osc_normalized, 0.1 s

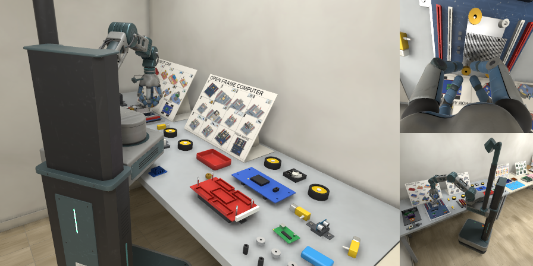R 614 195 82, 1 0 -100, 95 32 0, 29, tips 0 -24 158, 25 0 158, 0 24 157, -24 0 157. Base. Camera -762 -521 558, 88 27 -39, 32 -95 5

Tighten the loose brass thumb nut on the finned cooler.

[0.001, -0.002, 0.001, -0.001, 0.000, 0.347, 0.63, 0.000, 0.000, 0.000, 0.000, 0.000, 0.000, 0.000, 0.000, 0.000, 0.000, 0.000, 0.000, 0.000, 0.000, 0.000]
